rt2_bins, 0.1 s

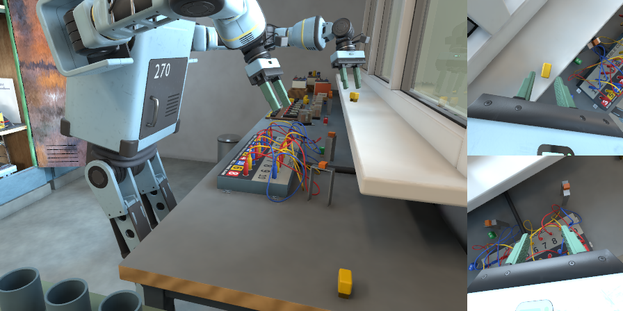R 455 -94 209, 51 -15 -85, -27 -96 1, 63. L 658 303 226, 23 -38 -89, -87 -50 -2, 39. Base. Camera 558 -946 347, -25 92 -32, 96 26 2

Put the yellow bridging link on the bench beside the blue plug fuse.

0 128 128 128 128 128 128 109 129 126 123 128 128 128 173 128 128 128
